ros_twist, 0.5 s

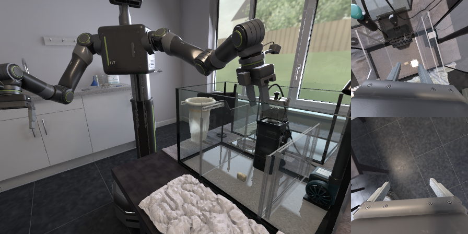R 632 -238 964, 33 14 -93, 44 -90 2, 110. L 564 635 1045, -9 28 -96, 93 37 2, 46. Camera 1115 453 1177, -94 -15 -31, -15 99 -3

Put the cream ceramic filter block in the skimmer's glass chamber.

right_twist: {linear: {x: 0.000, y: 0.000, z: 0.000}, angular: {x: 0.00, y: 0.00, z: 0.00}}
right_gripper: {position: 0.110}
left_twist: {linear: {x: -0.004, y: -0.014, z: 0.109}, angular: {x: 0.39, y: 0.08, z: -0.60}}
left_gripper: {position: 0.046}
